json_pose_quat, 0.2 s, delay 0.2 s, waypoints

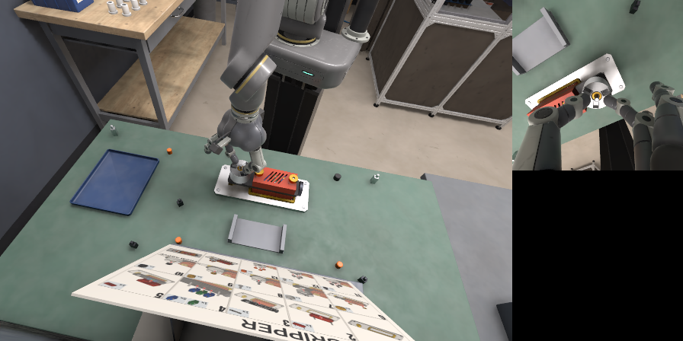R 446 38 107, -1 -2 -100, -24 -97 2, 22, tips 0 -24 174, 30 98 175, 0 21 177, -30 97 176. Base. Camera 817 231 641, -56 -22 -80, -47 88 9
{"arm": {"position": [0.446, 0.038, 0.107], "rotation": [0.011, 0.993, -0.119, -0.005], "gripper": 0.022, "thumb": [0.000, -0.024, 0.174], "index": [0.030, 0.098, 0.175], "middle": [0.000, 0.021, 0.177], "ring": [-0.030, 0.097, 0.176]}, "base": [0.000, 0.000, 0.000]}

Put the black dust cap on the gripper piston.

{"arm": {"position": [0.439, 0.048, 0.135], "rotation": [0.014, 0.993, -0.115, -0.002], "gripper": 0.033, "thumb": [0.000, -0.030, 0.176], "index": [0.030, 0.121, 0.159], "middle": [0.000, 0.026, 0.178], "ring": [-0.030, 0.119, 0.162]}}
